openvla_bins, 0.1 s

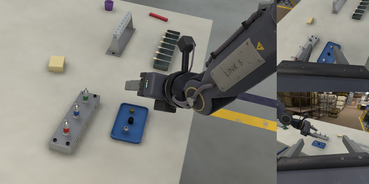R 300 -153 810, -99 13 -10, -17 -75 64, 110. L 11 -8 807, -50 -2 87, 85 17 49, 60. Camera 629, 11 -78 -62

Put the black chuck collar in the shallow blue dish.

done
